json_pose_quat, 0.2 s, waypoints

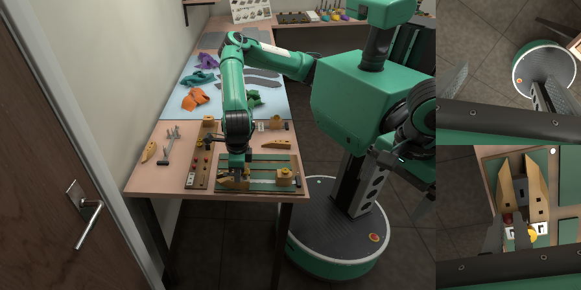R 588 63 879, 1 0 -100, -47 -88 -1, 14. L 398 399 1059, 0 0 -100, 0 -100 0, 110. Base. Camera 828 599 1492, -25 -74 -63, -93 37 -7
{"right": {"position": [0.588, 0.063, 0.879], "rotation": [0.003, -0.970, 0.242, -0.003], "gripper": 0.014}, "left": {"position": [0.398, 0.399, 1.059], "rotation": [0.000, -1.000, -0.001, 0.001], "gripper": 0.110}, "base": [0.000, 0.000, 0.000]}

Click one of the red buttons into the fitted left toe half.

{"right": {"position": [0.588, 0.063, 0.868], "rotation": [0.001, -0.970, 0.242, 0.002], "gripper": 0.000}, "left": {"position": [0.398, 0.399, 1.058]}}
